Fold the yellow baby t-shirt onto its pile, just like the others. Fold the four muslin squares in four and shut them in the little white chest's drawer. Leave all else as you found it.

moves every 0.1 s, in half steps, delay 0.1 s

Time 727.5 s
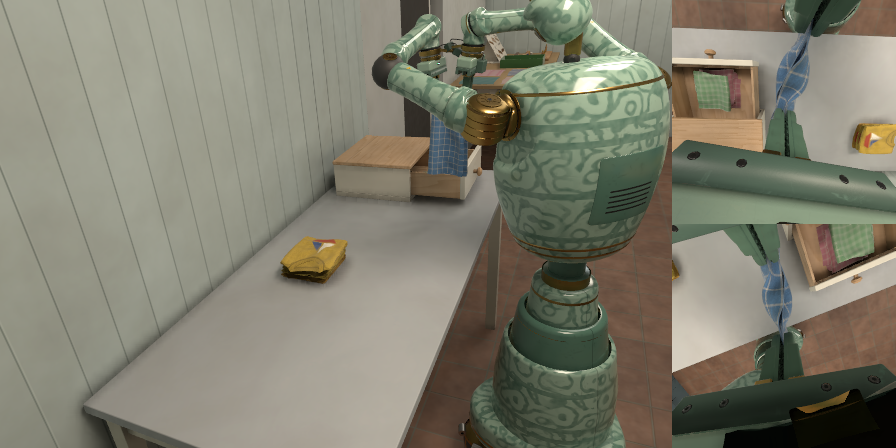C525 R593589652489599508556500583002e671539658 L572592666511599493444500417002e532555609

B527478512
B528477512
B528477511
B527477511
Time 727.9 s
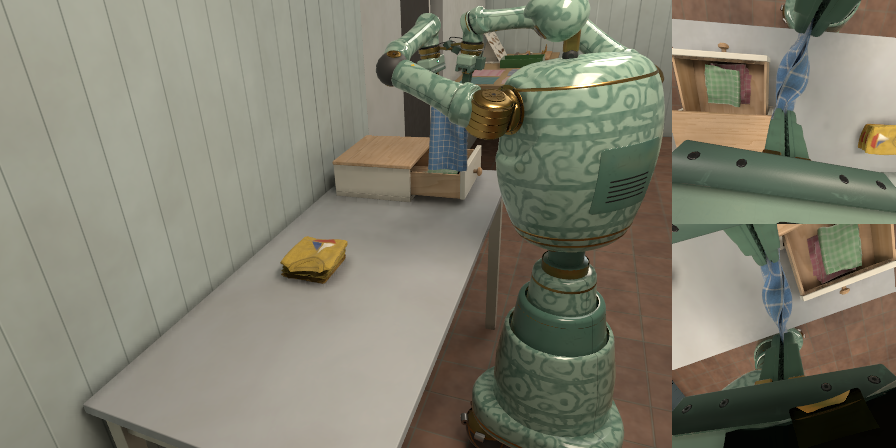C525 R595589664489599508553499585002e672539673 L574592677512599493447501415002e535555619

B527478511
B527478511
B527478511
B526478511
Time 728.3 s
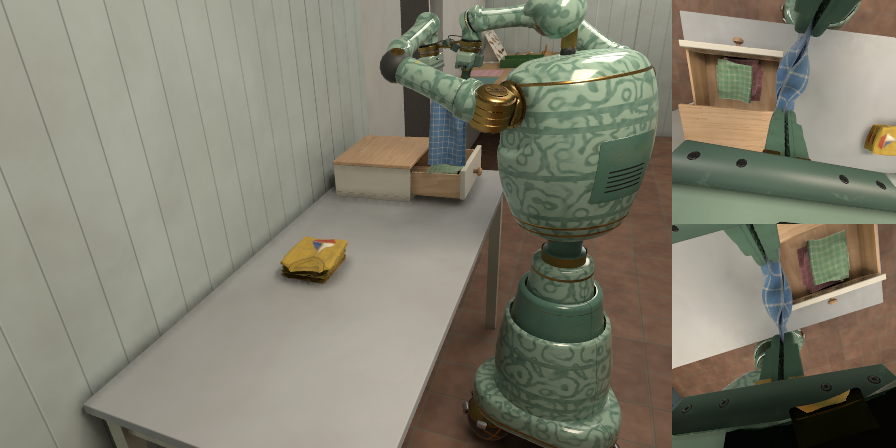C525 R596589675488599508551499586002e673539688 L575592687512599494449501414002e538555629

B525479511
B524480510
B522482510
B521482509
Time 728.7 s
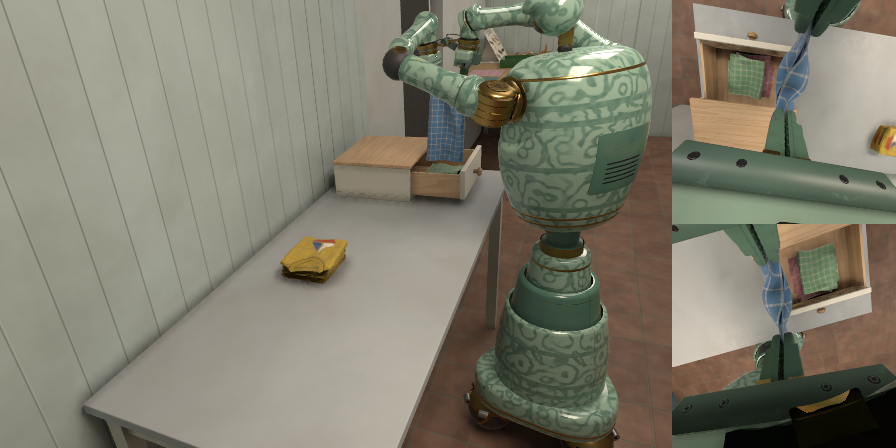C525 R597589686488599507548500588002e674539701 L575592698512599494452500412002e541555638

B520483509
B519484508
B518486507
B516487506
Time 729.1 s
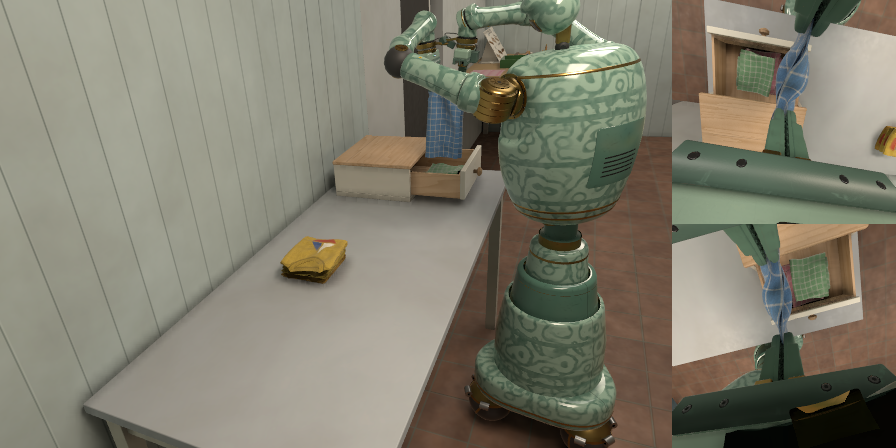C525 R598589696488599507546500589002e674539711 L576592708512599494454500411002e542555646

B514488506
B512490505
B510492504
B508493503
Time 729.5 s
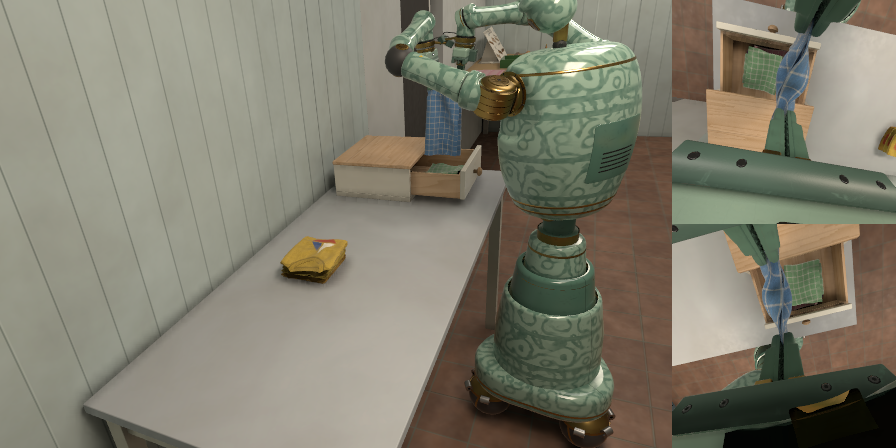C525 R598589702488599507545500590002e674539718 L576592713512599494456500410002e543555651

B506495503
B504497502
B502498501
hold
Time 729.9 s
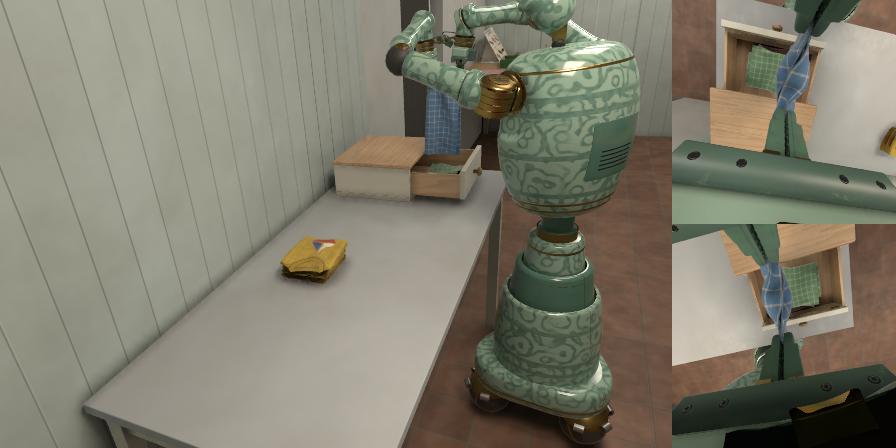C525 R598589704488599506544500590002e674539721 L576592715512599494456500410002e544555652

hold
hold
hold
hold
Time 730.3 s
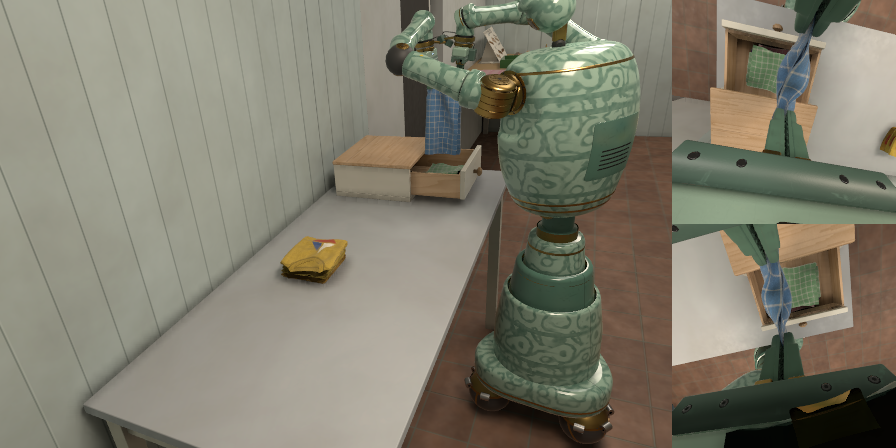C525 R598589704488599507544500590002e674539721 L576592715512599495456501410002e544555652

hold
hold
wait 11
R499506496 L499504496
R498512492 L496510495
